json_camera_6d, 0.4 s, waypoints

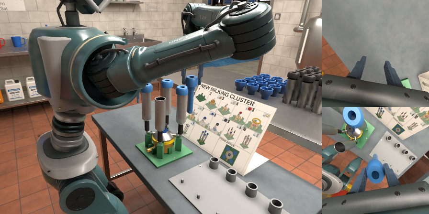R 105 -90 741, 0 92 40, 99 5 -10, 42. L -159 -37 1244, -1 92 40, 100 4 -8, 46. Base. Camera 601, 1 -92 -40
{"right": {"position": [0.105, -0.090, 0.741], "rotation": [0.113, -0.396, 0.911, 0.994, 0.045, -0.103], "gripper": 0.042}, "left": {"position": [-0.159, -0.037, 1.244], "rotation": [0.088, -0.396, 0.914, 0.996, 0.041, -0.078], "gripper": 0.046}, "base": [0.000, 0.000, 0.000]}

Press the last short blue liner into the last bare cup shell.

{"right": {"position": [0.005, -0.162, 0.791], "rotation": [0.112, -0.398, 0.910, 0.994, 0.049, -0.101], "gripper": 0.040}, "left": {"position": [-0.159, -0.037, 1.244], "rotation": [0.087, -0.396, 0.914, 0.996, 0.040, -0.078], "gripper": 0.046}, "base": [0.000, 0.000, 0.000]}
